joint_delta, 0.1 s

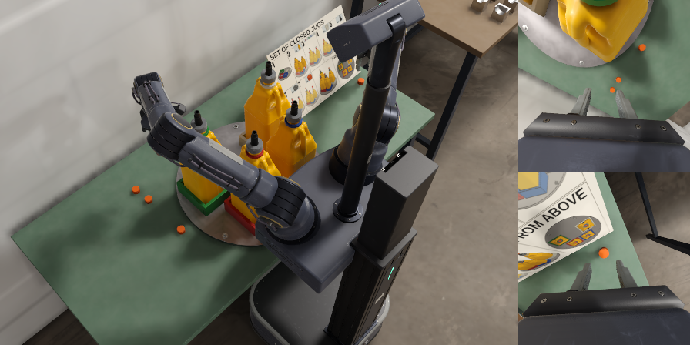R joints 52 61 -1 48 -13 56 -24, 419 -666 83, 0 0 -100, -39 -92 0, 46. L joints 17 45 30 77 -43 70 -129, 560 230 281, 0 -1 -100, -47 88 0, 46. Torso joints 573. Base. Camera -451 778 1620, 42 -41 -81, -70 -71 0

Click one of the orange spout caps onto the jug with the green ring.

R500500500500500500500500 L522532461492493449570500
